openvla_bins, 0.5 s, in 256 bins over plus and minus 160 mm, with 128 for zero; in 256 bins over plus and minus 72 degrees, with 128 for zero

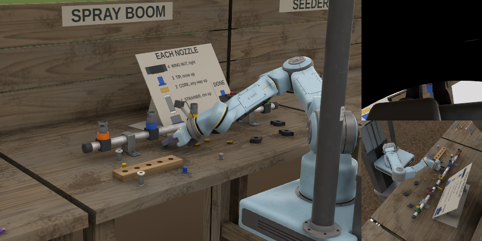R -42 64 1752, -85 38 35, -27 26 -93, 12. Base. Camera 1375, 1 -96 -27

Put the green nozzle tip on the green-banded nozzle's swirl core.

194 80 146 127 143 132 25 128 128 128
